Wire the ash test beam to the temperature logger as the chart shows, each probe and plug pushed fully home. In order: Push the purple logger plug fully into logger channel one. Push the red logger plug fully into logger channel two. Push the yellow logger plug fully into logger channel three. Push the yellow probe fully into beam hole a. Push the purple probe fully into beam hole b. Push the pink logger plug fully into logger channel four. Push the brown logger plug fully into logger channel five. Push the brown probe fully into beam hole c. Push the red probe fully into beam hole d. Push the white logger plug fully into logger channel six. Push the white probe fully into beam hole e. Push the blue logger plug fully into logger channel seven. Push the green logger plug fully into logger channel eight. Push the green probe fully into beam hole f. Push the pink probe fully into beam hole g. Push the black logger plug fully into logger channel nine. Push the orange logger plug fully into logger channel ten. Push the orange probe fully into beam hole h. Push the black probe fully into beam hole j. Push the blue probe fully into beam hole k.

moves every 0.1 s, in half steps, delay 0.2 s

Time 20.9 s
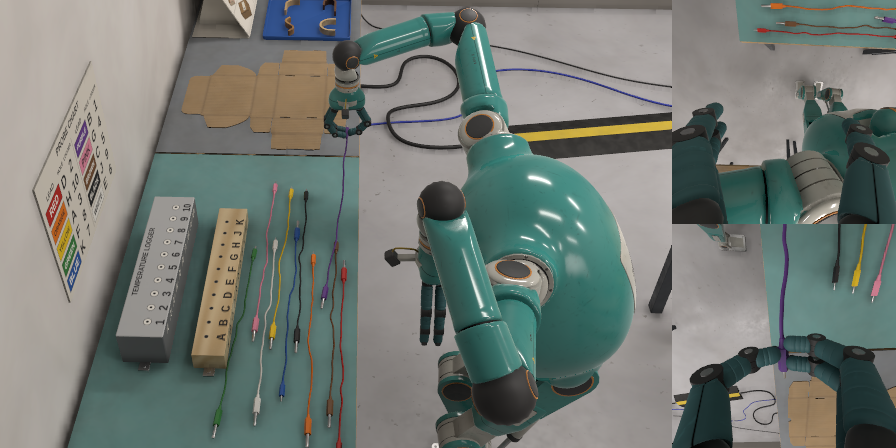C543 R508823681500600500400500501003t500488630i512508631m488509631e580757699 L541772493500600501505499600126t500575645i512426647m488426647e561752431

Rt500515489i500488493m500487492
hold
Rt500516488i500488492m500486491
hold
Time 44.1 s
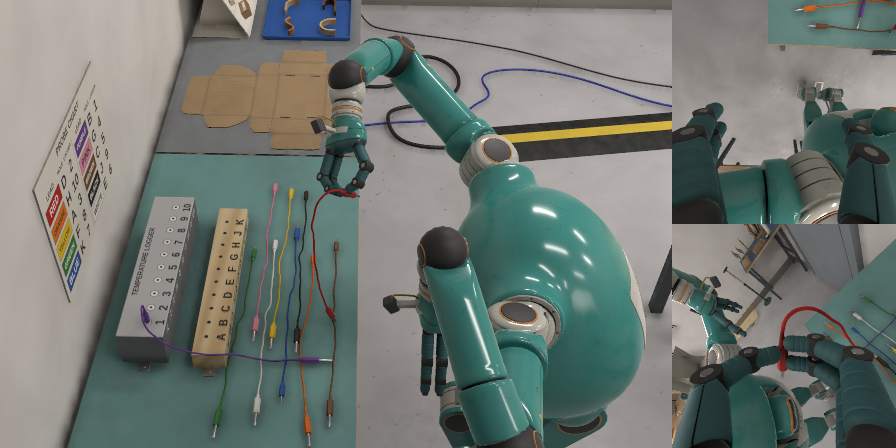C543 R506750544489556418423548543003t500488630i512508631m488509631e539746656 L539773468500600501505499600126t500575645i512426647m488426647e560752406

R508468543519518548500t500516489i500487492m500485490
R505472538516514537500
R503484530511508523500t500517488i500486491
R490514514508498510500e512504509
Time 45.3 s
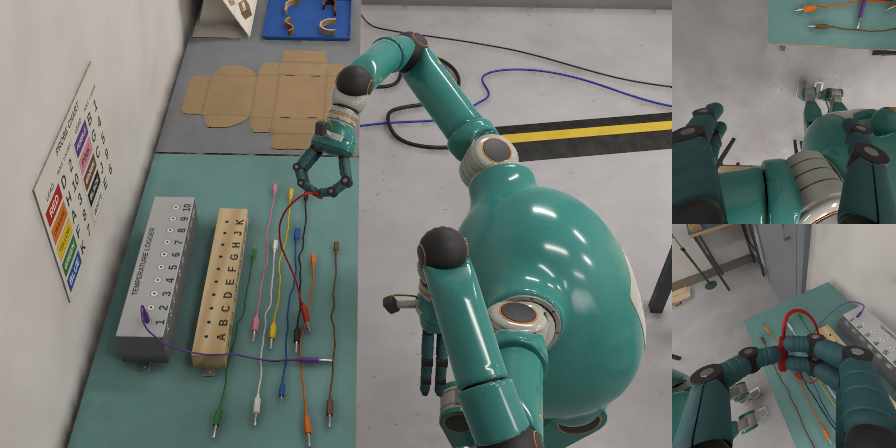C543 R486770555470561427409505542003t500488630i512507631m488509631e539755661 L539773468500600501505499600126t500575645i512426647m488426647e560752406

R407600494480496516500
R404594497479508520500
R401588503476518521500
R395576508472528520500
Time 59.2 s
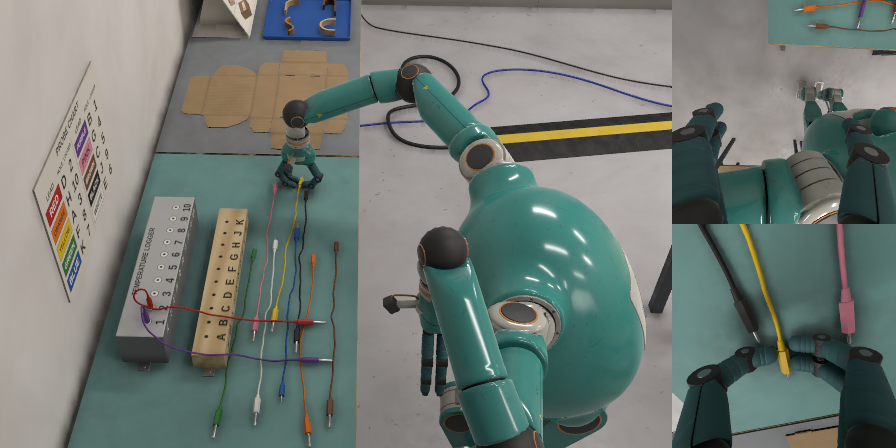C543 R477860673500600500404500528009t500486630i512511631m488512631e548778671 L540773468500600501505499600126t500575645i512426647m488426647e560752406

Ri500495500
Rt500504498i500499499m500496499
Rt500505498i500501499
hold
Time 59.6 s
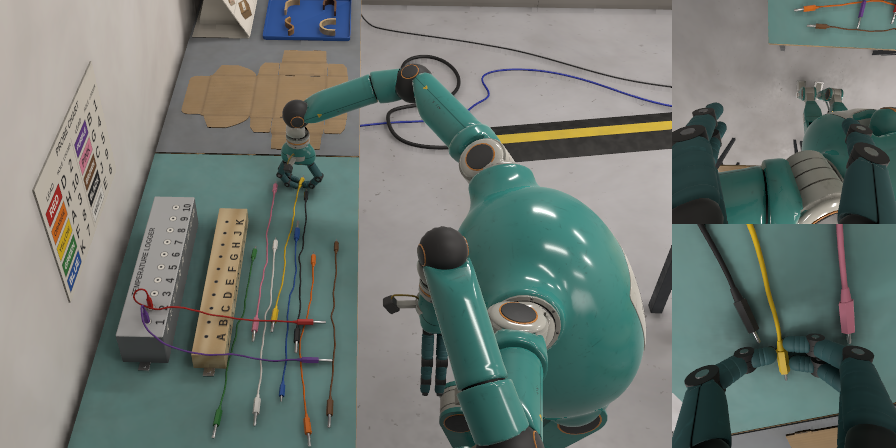C543 R477860673500600500404500528008t500484629i512506631m488512631e548778671 L539773468500600501505499600126t500575645i512426647m488426647e560752406

Rt500504499i500500499
Ri500498499
hold
hold
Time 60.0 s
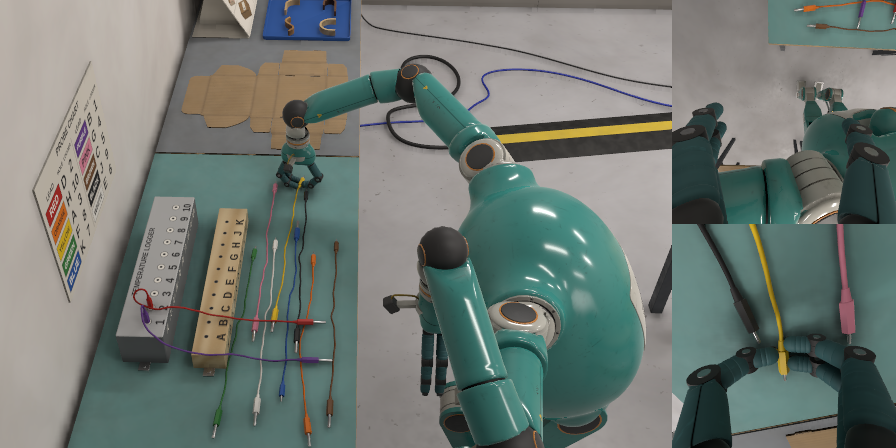C543 R477860673500600500404500528006t500487629i512508630m488511631e548778671 L540773468500600501505499600126t500575645i512426647m488426647e560752406

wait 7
R500500500
R499492498
R497480495500502502500
R491456486499502506500
R486436474495504511500
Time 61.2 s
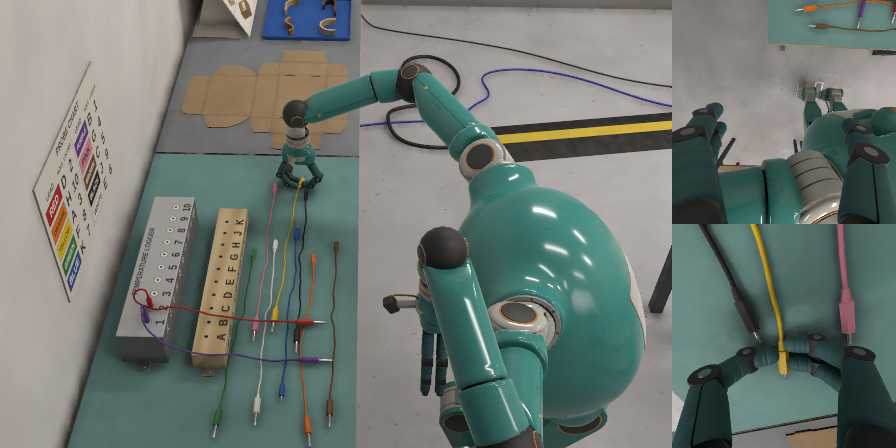C543 R477859673500600500404500529006t500487629i512508630m488511631e549777671 L539773468500600501505499600126t500575645i512426647m488426647e560752406

R476426453489508518500
R468428435484512523500
R457440415477516525500e513478499
R450454401471518526500e503486497
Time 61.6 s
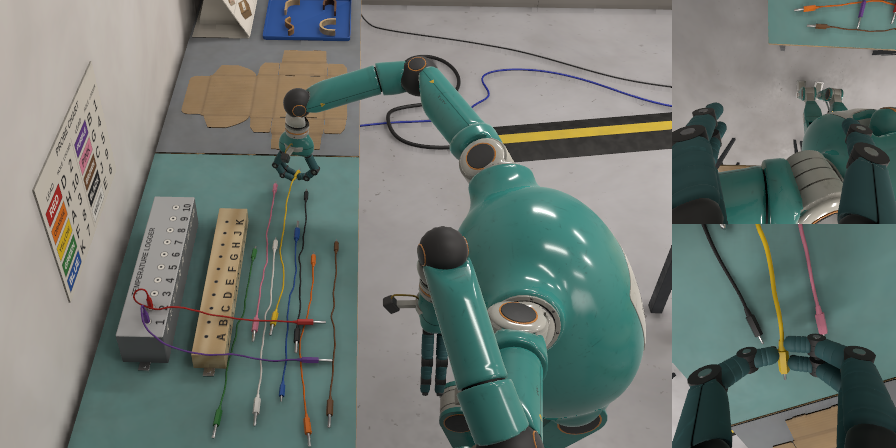C543 R473845665489599495406491533006t500487629i512508630m488511631e553771672 L540773468500600501505499600126t500575645i512426647m488426647e560752406

R443464394467518527500e495496497
R444474392463516526500
R442470389458514527500
R444474390457514525500
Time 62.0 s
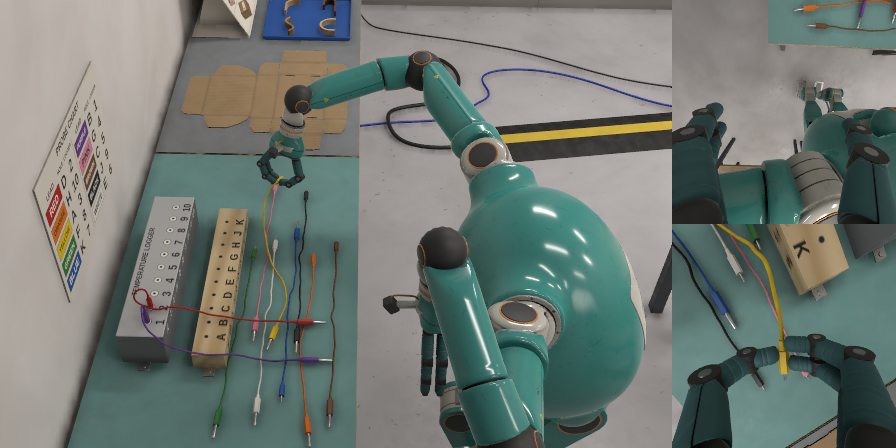C543 R461835643468592477414482548006t500487629i512508630m488511631e552770671 L539773468500600501505499600126t500575645i512426647m488426647e560752406

R442474389457510526500
R443476387458508531500
R442476389459506533500e468532486
R442476389459502533500t500503499i500497499m500497499e462540480
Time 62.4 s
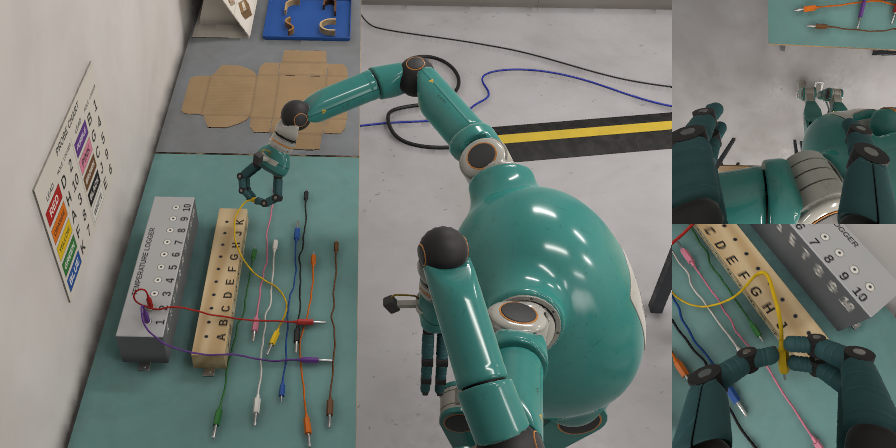C543 R447829618448573455423483561005t500487629i512508630m488511631e547776670 L540773468500600501505499600126t500575645i512426647m488426647e560752406

R441474387459502533500t500504498
R441478389459504531500i500496498m500496498
R441480389460508529500t500505497i500495498m500496498
R440482393463510526500t500506497m500495498
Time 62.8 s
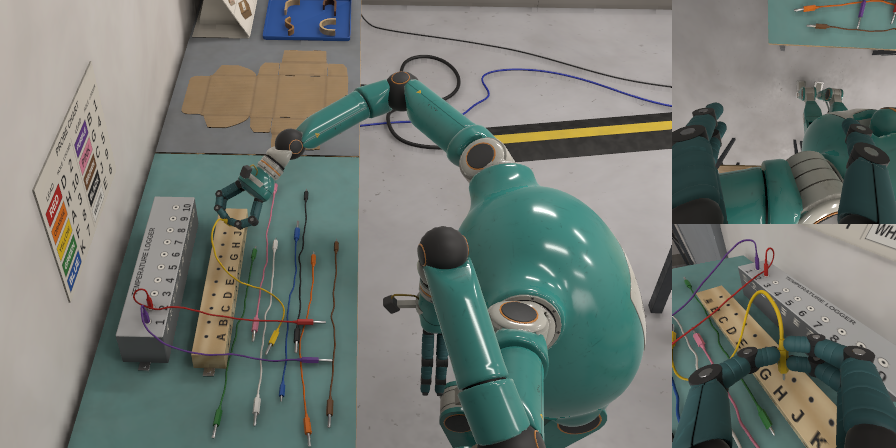C543 R434822594433542439428485568004t500488629i512508630m488509630e537786664 L540773468500600501505499600126t500575645i512426647m488426647e560752406

R440490401466512523500
R435500412469514517500t500507496i500494497m500495497
R434514426474514512500
R433524438482514508500t500508495i500493496m500493497
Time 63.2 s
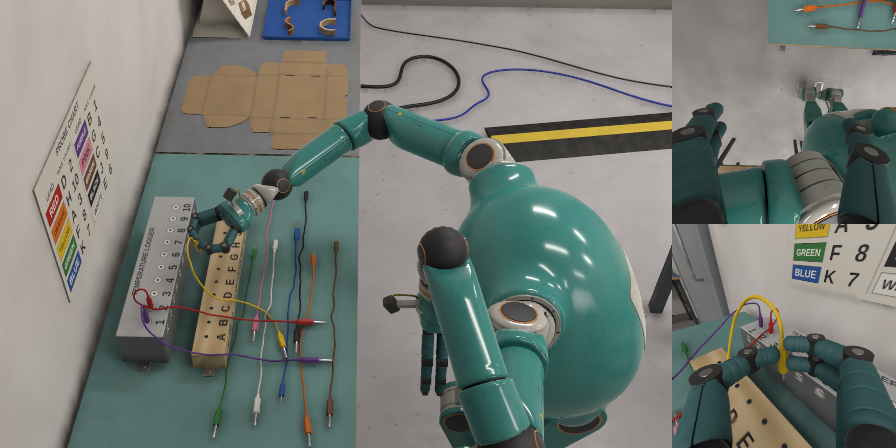C543 R420818572423512437436493576004t500488630i512507631m488509631e523798650 L539773468500600501505499600126t500575645i512426647m488426647e560752406

R438528452489512503500
R445524462495508503500t500509494i500492495m500493496
R461524476498504500500
R475520486
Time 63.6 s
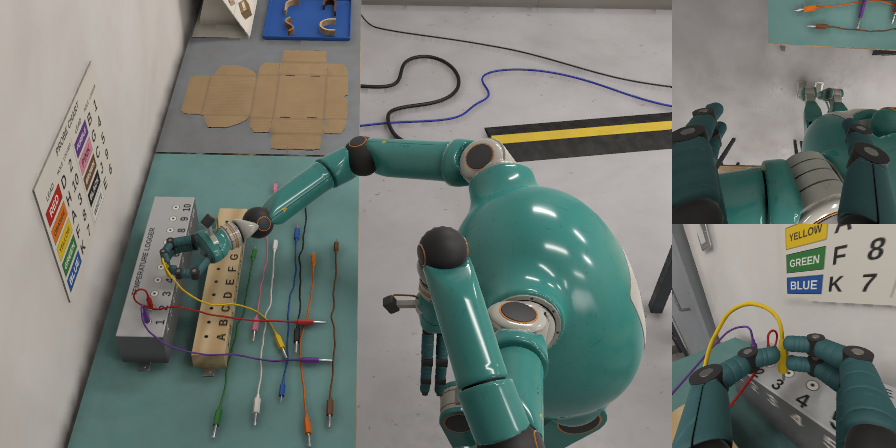C543 R406822559418500443443500582003t500488630i512507631m488509631e515811632 L539773468500600501505499600126t500575645i512426647m488426647e560752406

R485508492t500511493i500491494m500492495
R495504497
hold
Rt500512492i500490494m500491494
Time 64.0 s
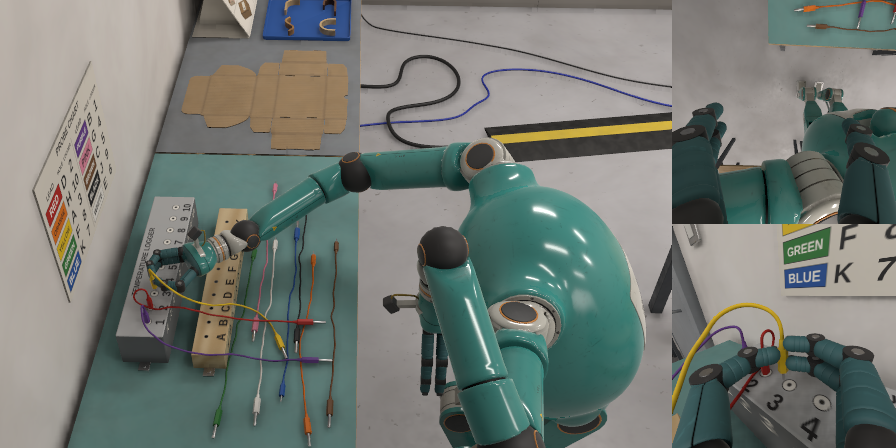C543 R402825556417500444444500583003t500488630i512507631m488509631e513810627 L539773468500600501505499600126t500575645i512426647m488426647e560752406

hold
hold
R497504503501500504500t500513491i500488493m500490494
R496506507500500508500
R497506505500500508500t500514490m500489493
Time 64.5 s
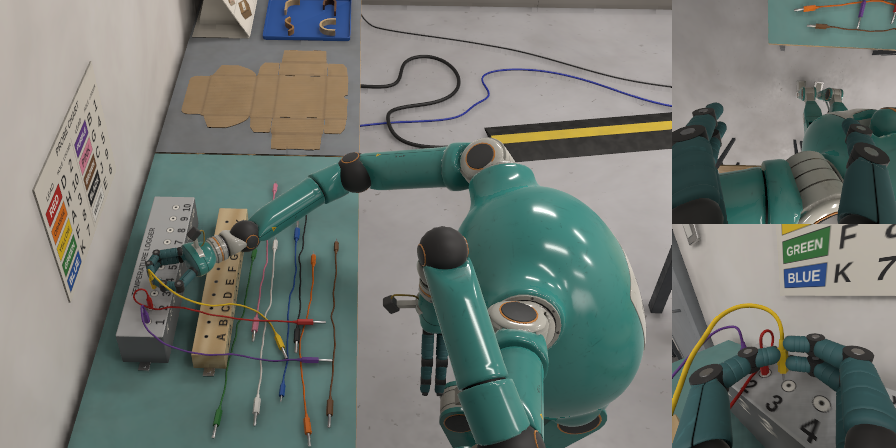C543 R402825556417500444444500583003t500488630i512507631m488509631e513810627 L539773468500600501505499600126t500575645i512426647m488426647e560752406

R498506501
R500508500t500515490i500487492m500488493
R500510500
R500516500t500516488i500486491
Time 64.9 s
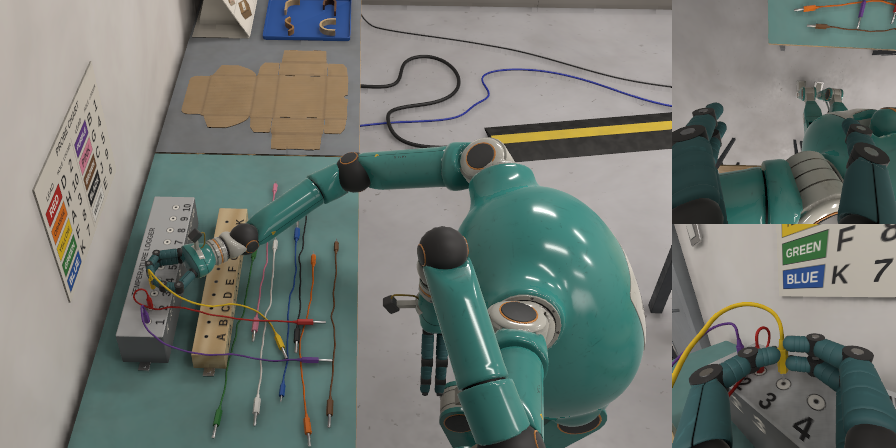C543 R401826557417497444444497583003t500488630i512507631m488509631e512810626 L539773468500600501505499600126t500575645i512426647m488426647e560752406

R500518500t500517488m500487492
R500514500
R500512500
R500510500502500499500t500518486i500485490m500486491
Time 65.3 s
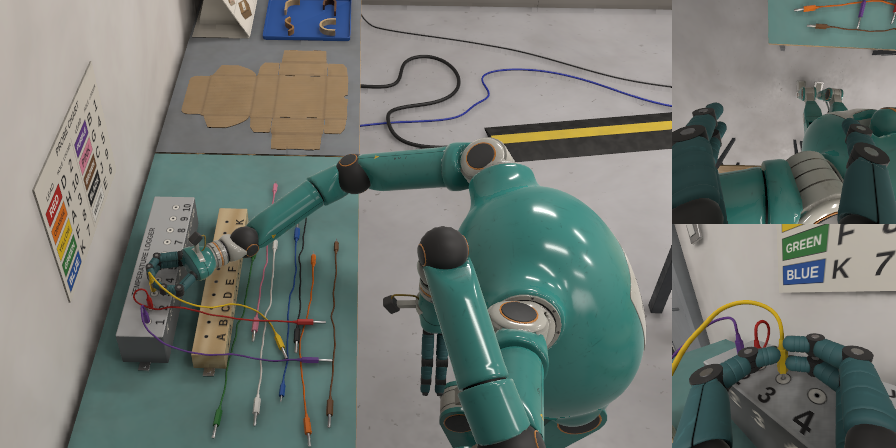C543 R401828557417496444444497583003t500488630i512507631m488508631e512810625 L540773468500600501505499600126t500575645i512426647m488426647e560752406

hold
hold
R500512502t500519485i500484489m500485490
R500518502500500498500
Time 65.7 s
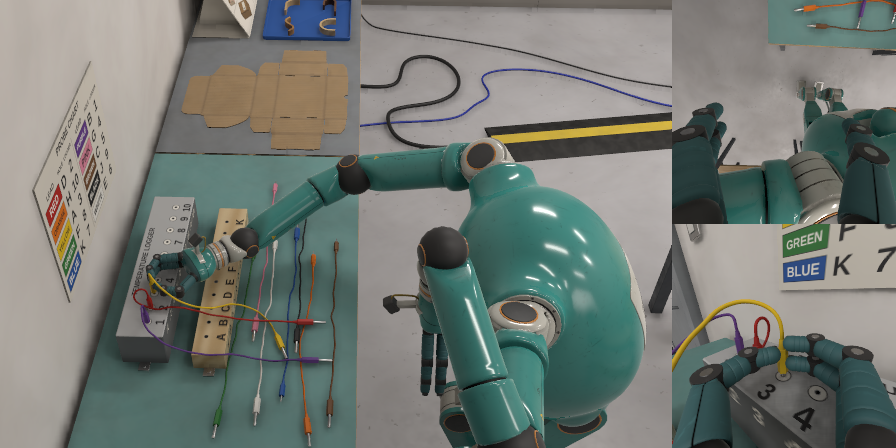C543 R401829557417497444444497583003t500488630i512507631m488509631e512810625 L540773468500600501505499600126t500575645i512426647m488426647e560752406

R500524500
R500528500t500520484i500483488m500484490
R501532502503500497500
R501534502
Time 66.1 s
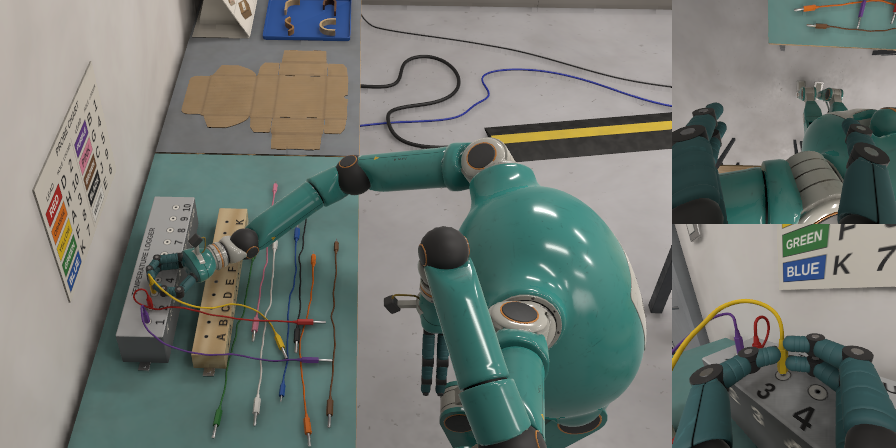C543 R401830557417496444444497583003t500488630i512507631m488509631e512810624 L540773468500600501505499600126t500575645i512426647m488426647e560752406

hold
hold
hold
R500518500t500511492i500490494m500491495
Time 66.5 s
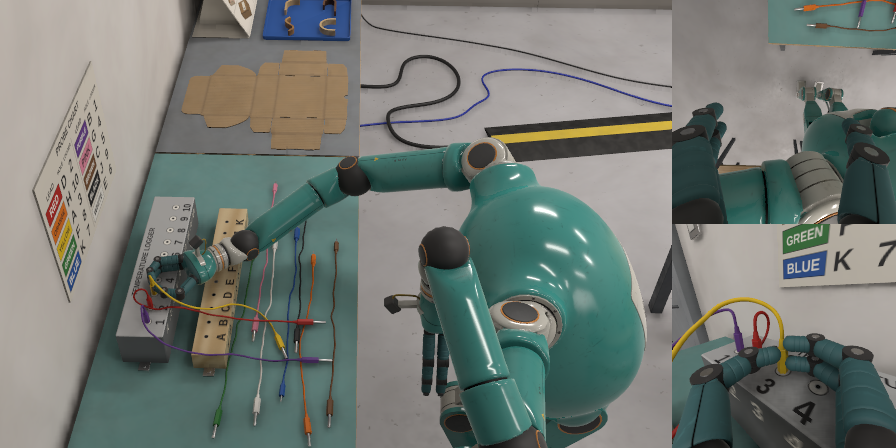C543 R401831557417496444444497583003t500488630i512507631m488508631e512810624 L540773468500600501505499600126t500575645i512426647m488426647e560752406

R500510500t500500501i500499500m500499500
R500506500t500498500i500501500m500501500
R500502500t500497500i500503500m500503500
R500498500t500496500i500505500m500504500
Rt500492500i500510500m500509500
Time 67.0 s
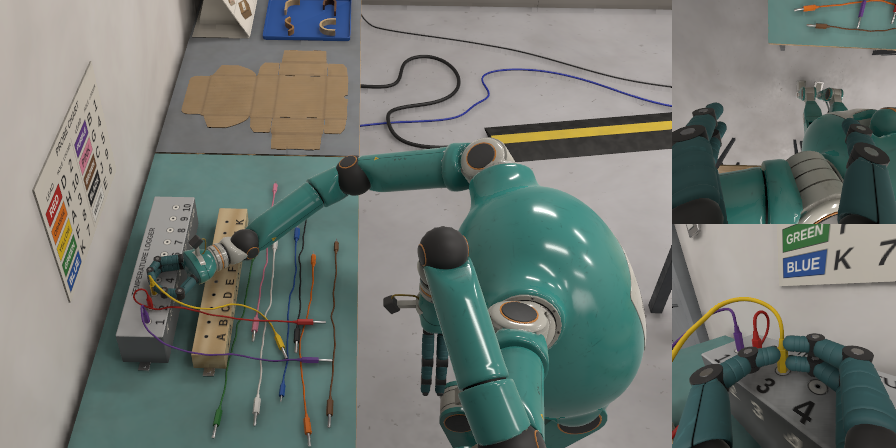C543 R401831557417498444444497583004t500487630i512508631m488509631e512811625 L540773468500600501505499600126t500575645i512426647m488426647e560752406

Ri500510500m500509500
Rt500496500
R509502506
R519498515
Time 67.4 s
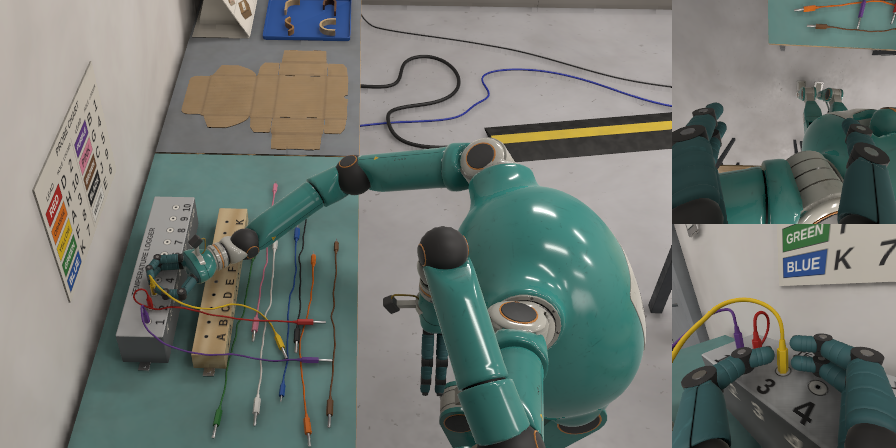C543 R401831557417498444444497583020t500480630i512517631m488517631e512810625 L540773468500600501505499600126t500575645i512426647m488426647e560752406

R533490525502498499500
R545480527507496498500
R554466521516488494500
R563456511525478490500e517430574
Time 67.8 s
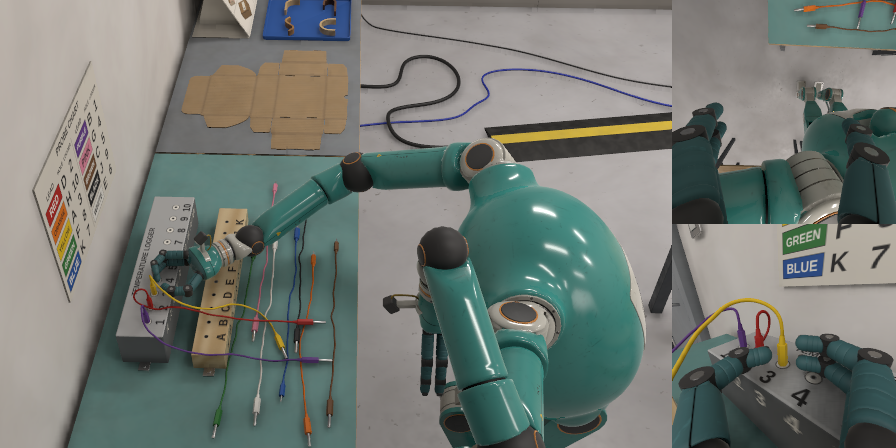C543 R406829561418499443443496582023t500479630i512519631m488519631e518813634 L539773468500600501505499600126t500575645i512426647m488426647e560752406

R567456494537470484500e499372564
R571466478544466478500e493362537
R574478466547466468500e489376510
R576486459547470460500
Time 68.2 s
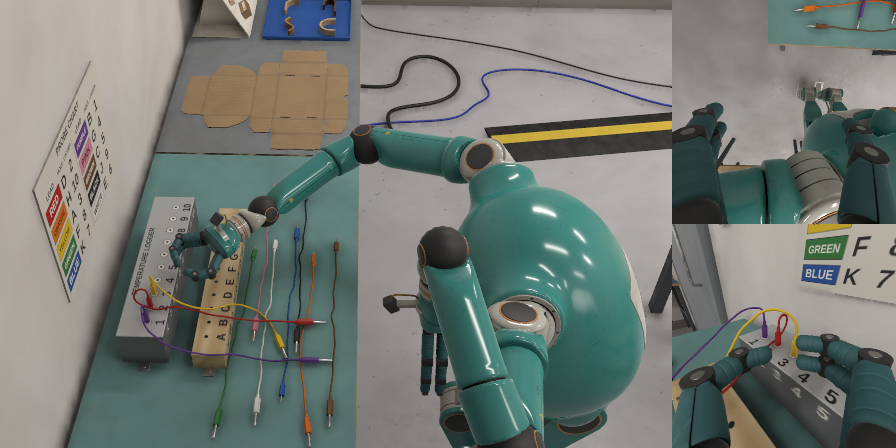C543 R420821562429520432429486569023t500479630i512519631m488520631e519792647 L540773468500600501505499600126t500575645i512426647m488426647e560752406

R574500456544480453500
R573502454541490448500
R578508451538504443500
R578508449535516443500
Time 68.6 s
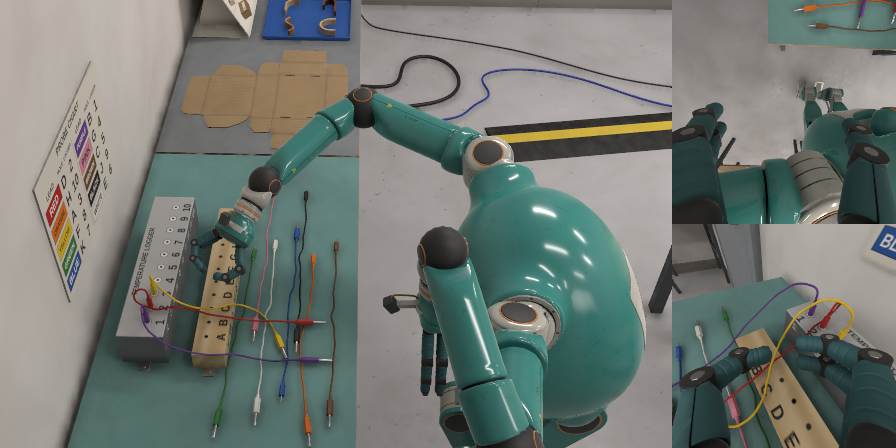C543 R437820552455560434414491550023t500479630i512519631m488520631e515771641 L540773468500600501505499600126t500575645i512426647m488426647e560752406

R580512449534528446500
R580516451534536453500
R571528455535542459500
R561540459534546461500
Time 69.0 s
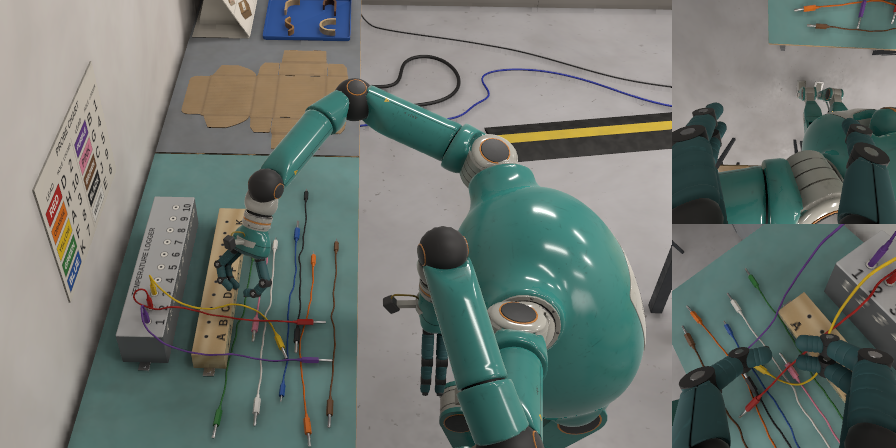C543 R455823542478588457423512563023t500479630i512519631m488520631e510758624 L539773468500600501505499600126t500575645i512426647m488426647e560752406

R547552466531546464500e484494406
R537560474526542469500e486510414
R527556482520532478500
R519546488513522487500
